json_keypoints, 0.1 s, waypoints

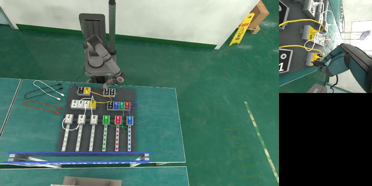R 342 58 165, -50 -33 -80, 57 -82 -2, 2, tips 13 29 104, 14 48 105, 6 38 52. Base. Camera 1035 86 1366, -44 20 -88, 14 98 15
{"arm": {"points": [401.9, 96.9, 261.4, 335.8, 66.9, 165.2, 348.5, 48.7, 164.7], "thumb": [13.5, 28.5, 103.8], "index": [13.6, 48.4, 104.9], "middle": [5.5, 38.2, 52.3]}, "base": [0.0, 0.0, 0.000]}

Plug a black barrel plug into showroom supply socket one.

{"arm": {"points": [414.3, 121.5, 190.2, 343.6, 87.4, 98.9, 355.6, 71.4, 97.8], "thumb": [15.3, 44.2, 97.9], "index": [16.3, 32.7, 98.1], "middle": [5.5, 38.2, 52.2]}, "base": [0.1, 0.1, 0.000]}
